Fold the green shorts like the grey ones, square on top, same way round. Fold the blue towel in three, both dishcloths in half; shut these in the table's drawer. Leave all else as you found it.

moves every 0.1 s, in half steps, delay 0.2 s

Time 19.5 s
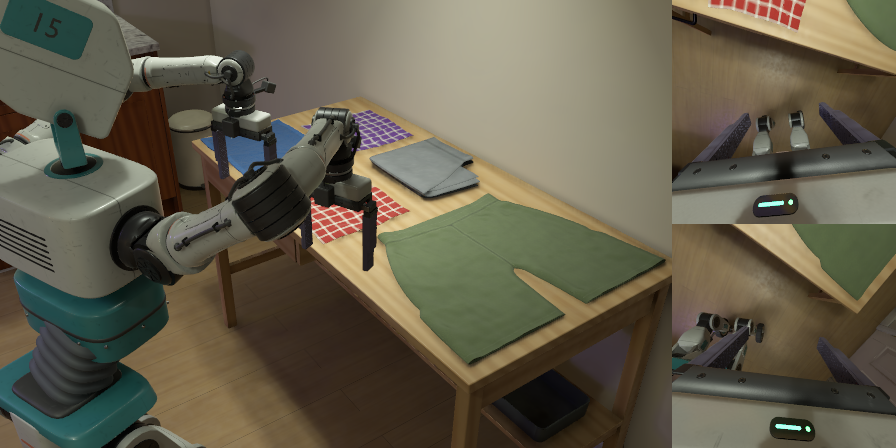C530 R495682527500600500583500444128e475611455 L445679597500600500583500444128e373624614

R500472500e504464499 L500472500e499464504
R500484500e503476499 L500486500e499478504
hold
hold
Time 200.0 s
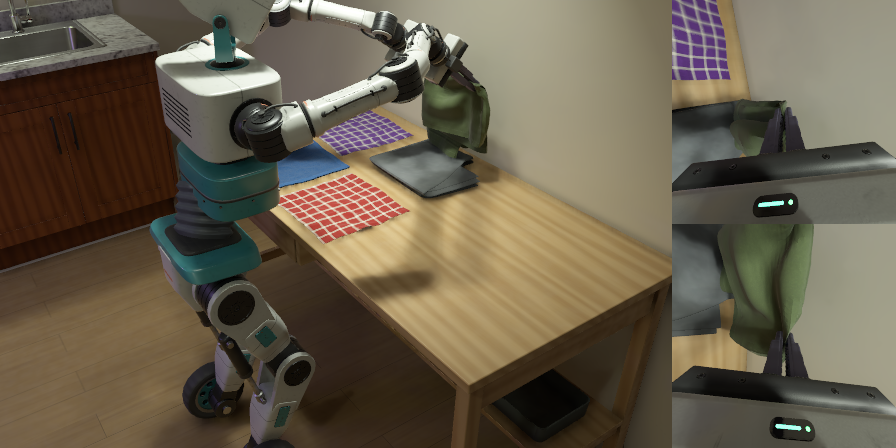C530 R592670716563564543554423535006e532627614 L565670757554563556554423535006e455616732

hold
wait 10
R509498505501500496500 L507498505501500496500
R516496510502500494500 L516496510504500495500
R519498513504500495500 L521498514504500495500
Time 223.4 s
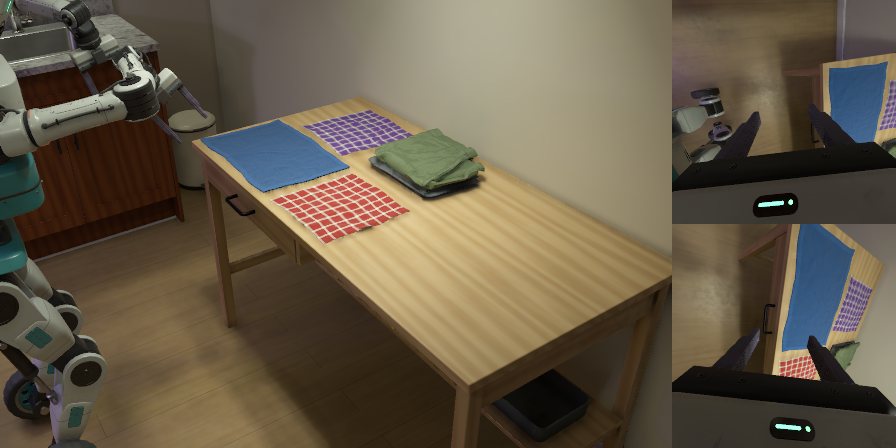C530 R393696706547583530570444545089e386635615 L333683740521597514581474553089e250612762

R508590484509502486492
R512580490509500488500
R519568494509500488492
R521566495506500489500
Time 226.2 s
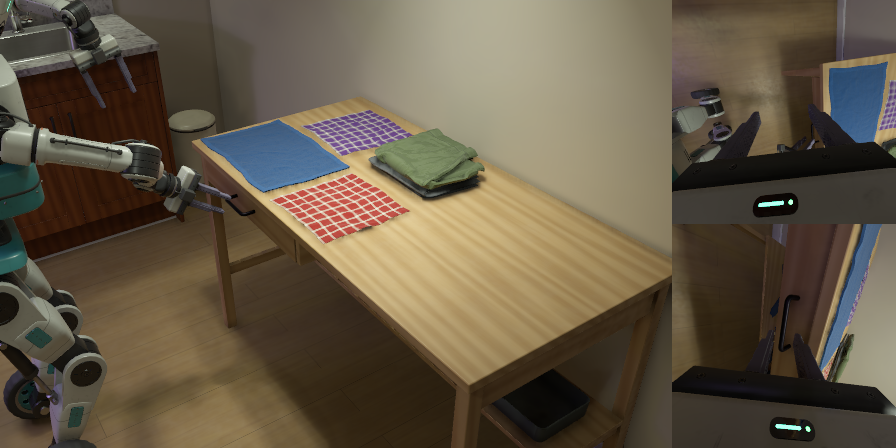C530 R411755704569558544549418531035e382674615 L333683740521597514581474553089e250612762

R525522518
R519516513
R511508506
hold
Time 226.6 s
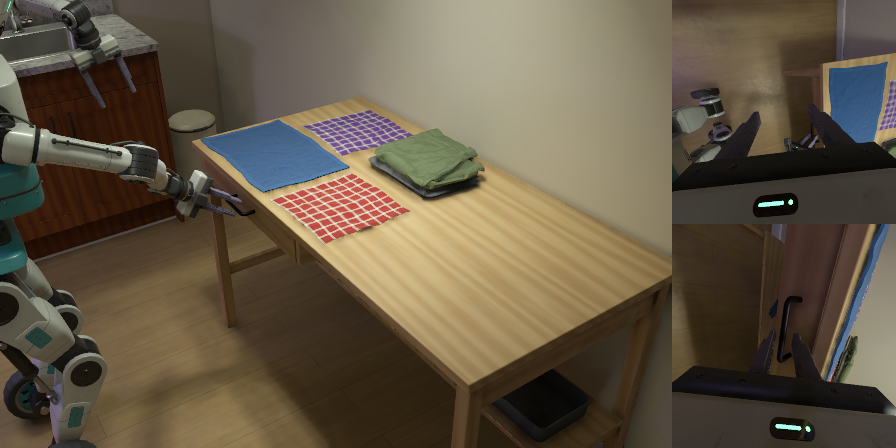C530 R418761709569558544549418531030e378677619 L333683740521597514581474553089e250612762

hold
R500500500500500500469
hold
R500500500
hold
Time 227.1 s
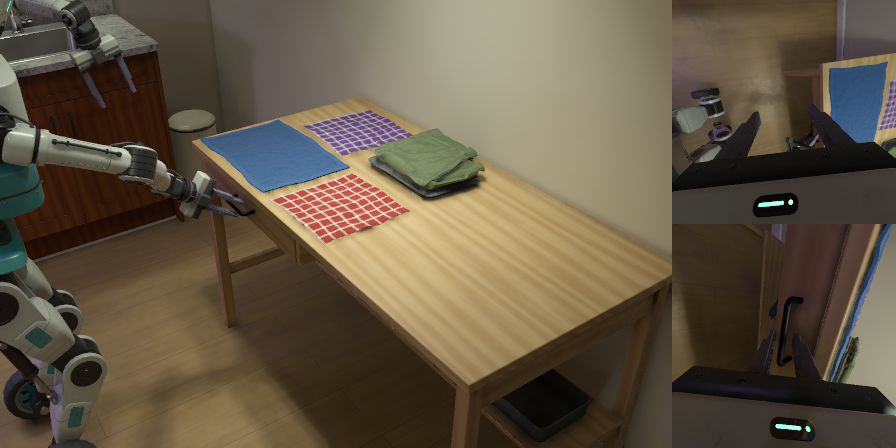C530 R419762710569558544549418531030e378678620 L333683740521597514581474553089e250612762

hold
R502496501503500499500
hold
hold
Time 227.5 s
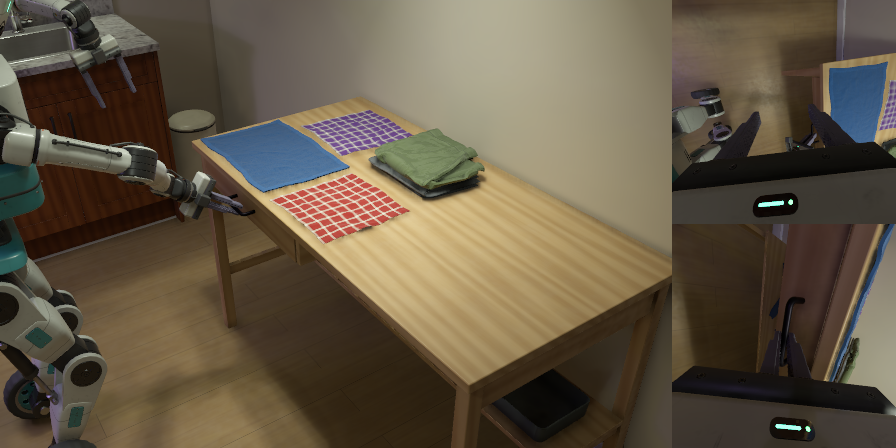C530 R419762710569558544549419532011e377678620 L333683740521597514581474553089e250612762

R495496496
R486496491
R478496485
R469496480
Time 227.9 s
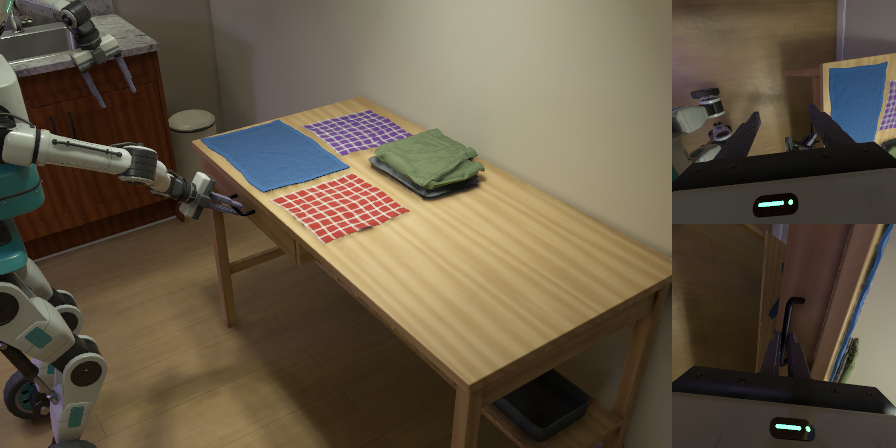C530 R419762710569558544548418532011e378678620 L333683740521597514581474553089e250612762

R455496473e508496484
R447496466e509496482
R441496464
R441496464
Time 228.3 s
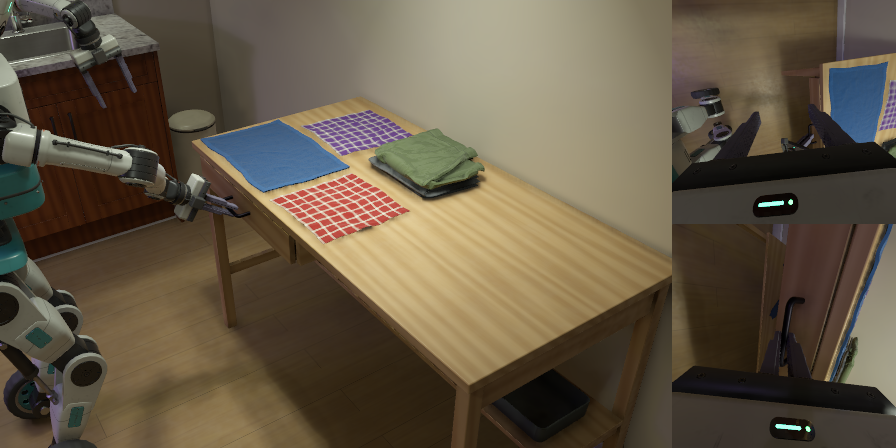C530 R414762707569557544548418531011e379678618 L333683740521597514581474553089e250612762

R441498464
R441498464
R439498463e503504486
R439498463
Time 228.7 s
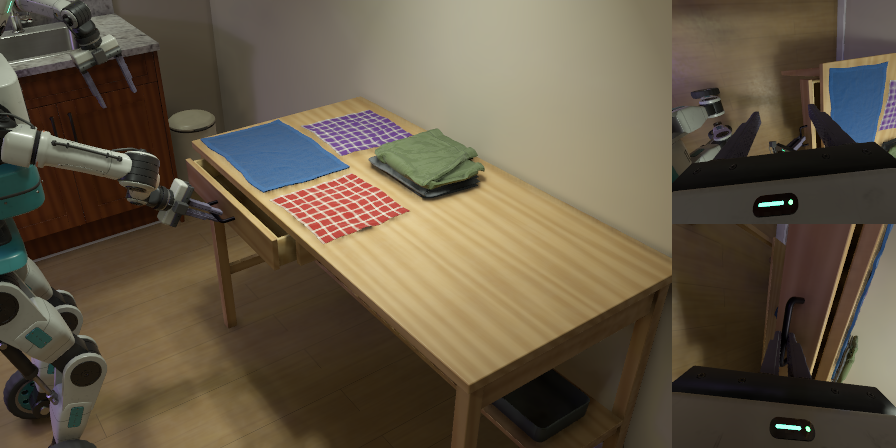C530 R403762700569557544548418531011e379679613 L333683740521597514581474553089e250612762

R439498463
R437498462
R437498462
R439498463e494512494
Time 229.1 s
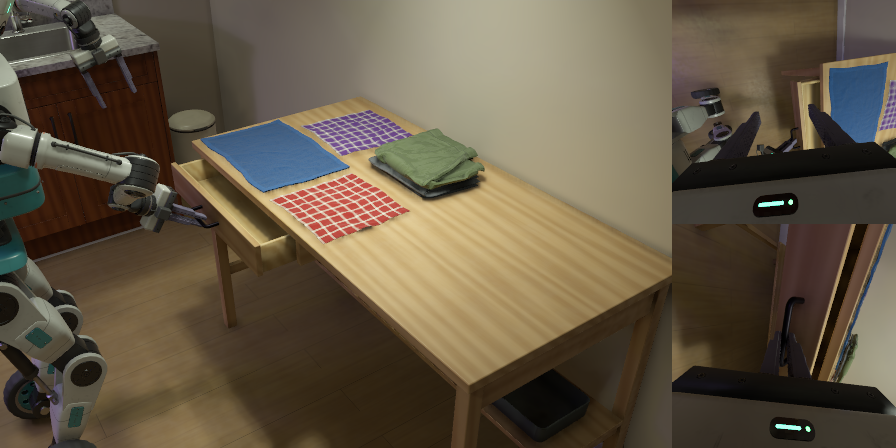C530 R392762692569557545547418531011e380681611 L333683740521597514581475553089e250612762

R439498463e492512497
R437498462e491518495
R435498462e491520495
R438498465
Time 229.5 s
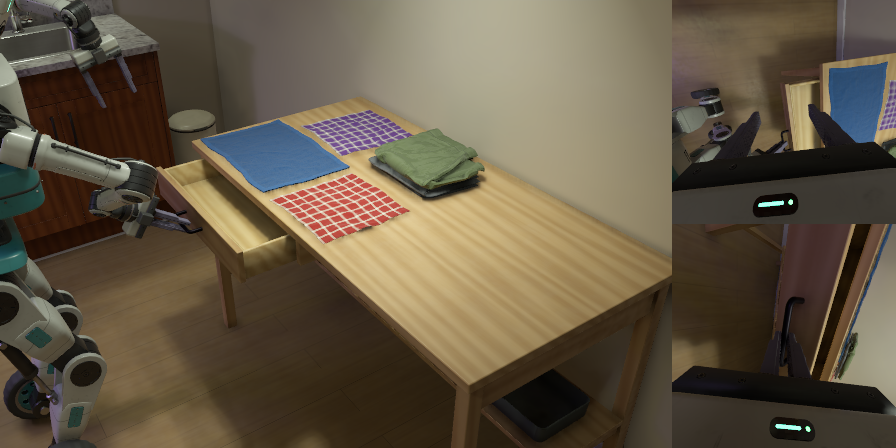C530 R382762685569557545547418531011e378684609 L333683740521597514581474553089e250612762

R451498471
R463498480
R468498484
R468498484
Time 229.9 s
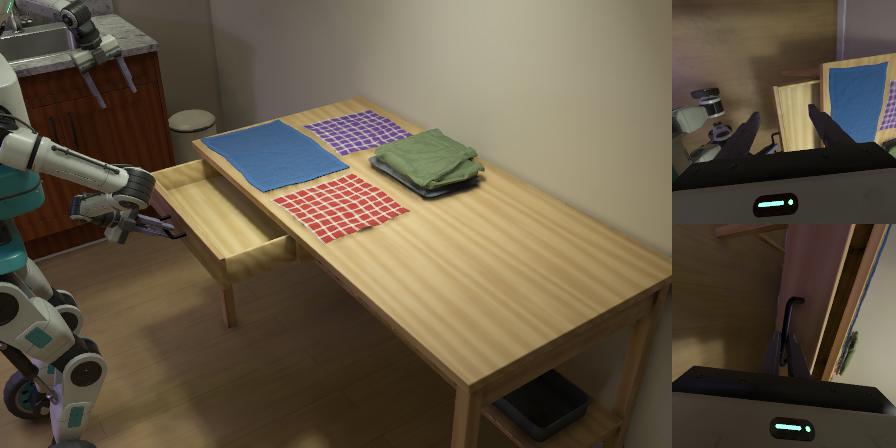C530 R371762679569557545547418531011e376688608 L333683740521597514581474553089e250612762

R475498487
hold
R487498495
hold
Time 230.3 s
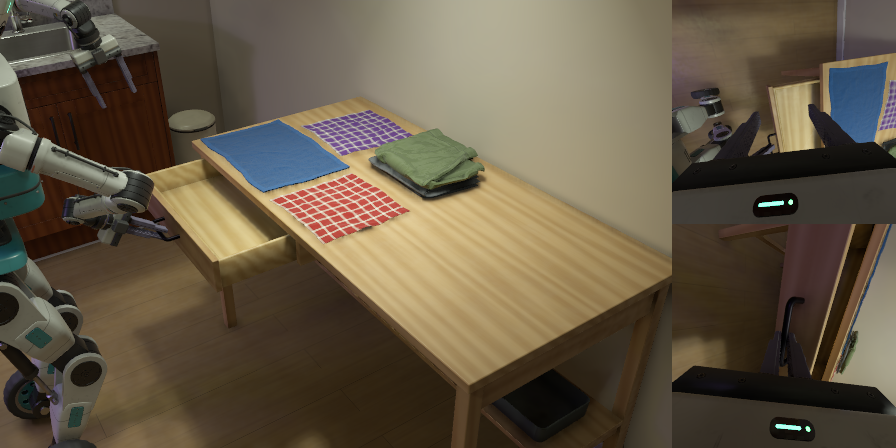C530 R368762677569557544547418531011e375689608 L333683740521597514581474553089e250612762

hold
R483498494
R480498491
R478498490
R478498490
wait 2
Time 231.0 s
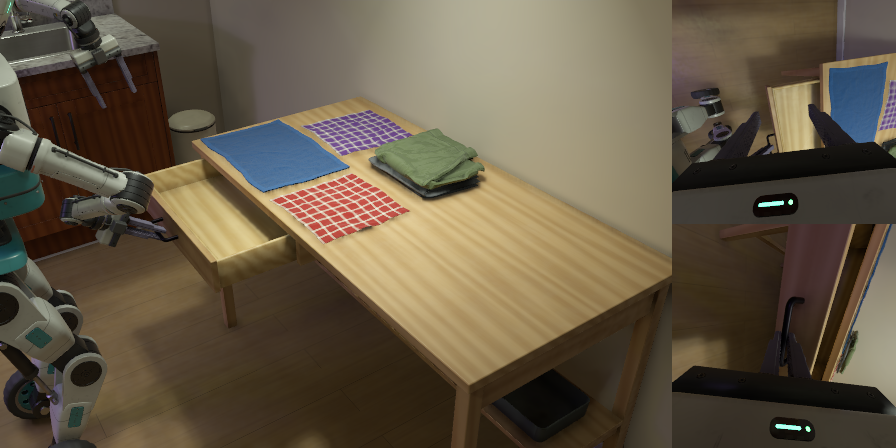C530 R367762676569557544547418531011e375690608 L333683740521597514581474553089e250612762

hold
R479498492
R474498489e492514493
R471498485e488520485
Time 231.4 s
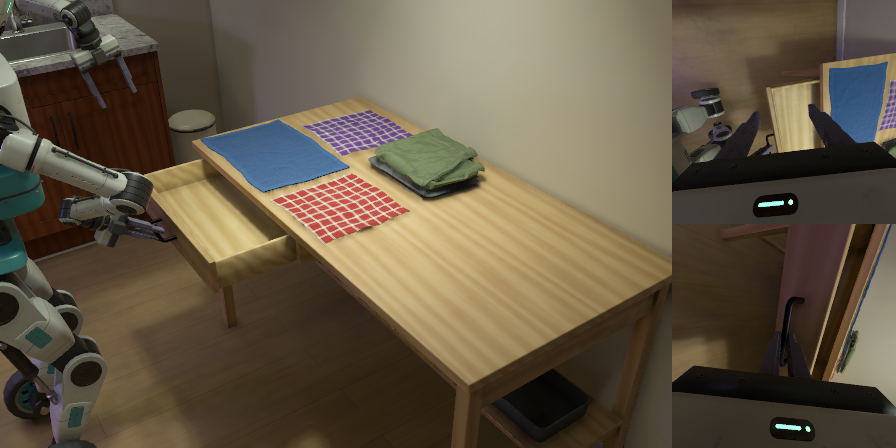C530 R366762676569557544547418531011e375690608 L333683740521597514581474553089e250612762

R471498485e488520485
R471498485e491516490
R471498487
R471498487
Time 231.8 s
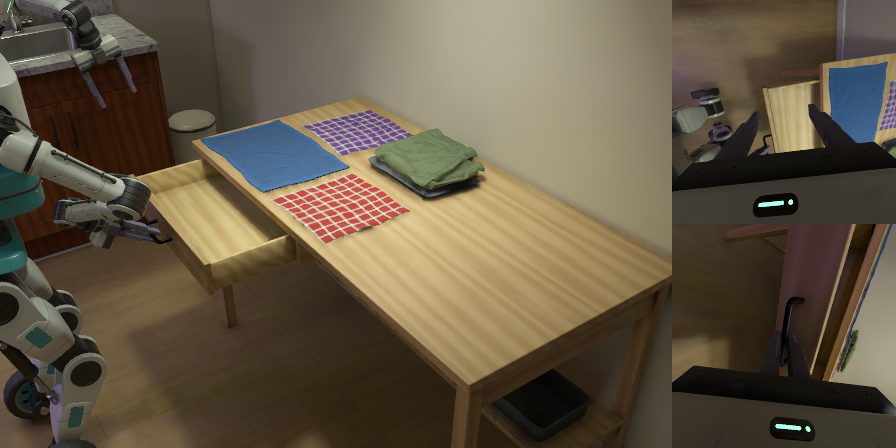C530 R363762673570557544547418531011e373694605 L333683740521597514581474553089e250612762

R472498488e489516490
R478498490e490514488
R483498494
hold
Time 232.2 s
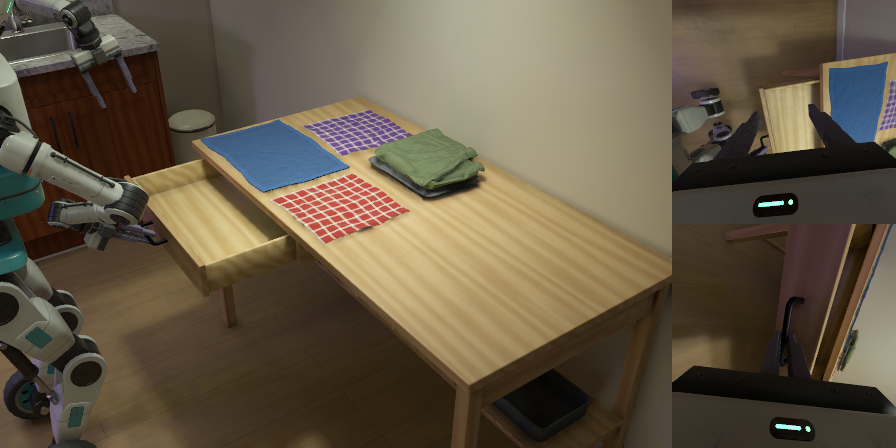C530 R360762672570557544547418531011e372695604 L333683740521597514581474553089e250612762

hold
R492498499501500503519
R497498503
R499498504
R499496504501500504500
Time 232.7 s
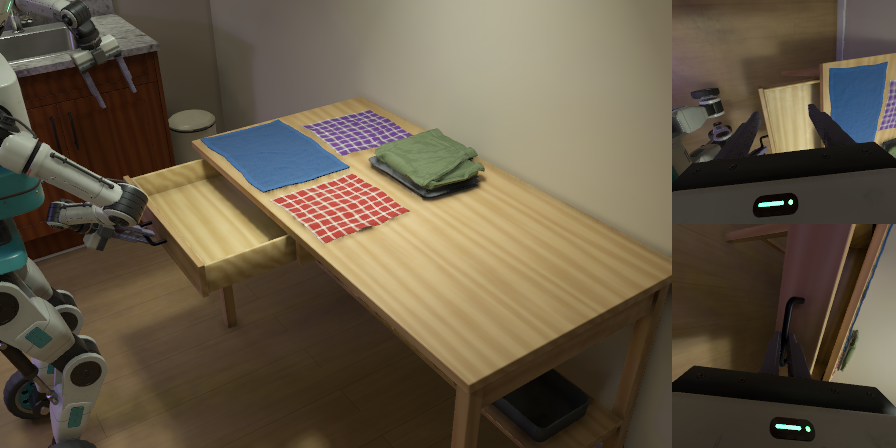C530 R360762671570557544547418531011e371696604 L333683740521597514581474553089e250612762

R494496500497500509500
R492496493490500516500
R493494491489500517500
R492494493489500519504
